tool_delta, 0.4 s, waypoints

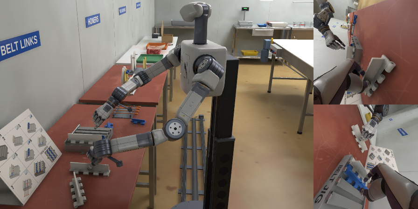R -338 737 1577, -57 82 8, -24 -7 -97, 10, tips 14 29 125, 15 64 125, 6 44 74, -10 40 66, -21 39 59. L -324 813 1279, -61 79 8, -13 0 -99, 0, tips 15 -39 124, 16 -55 126, 7 -44 66, -10 -40 59, -21 -40 53. Base. Camera 848, 0 36 93, 100 0 0

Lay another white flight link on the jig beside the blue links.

R499443510522499529501t500500500i500500500m500500499r500501499l500500500 L495500494500500500501t501493498i501507498m500499498r500499499l500500500 B500500500
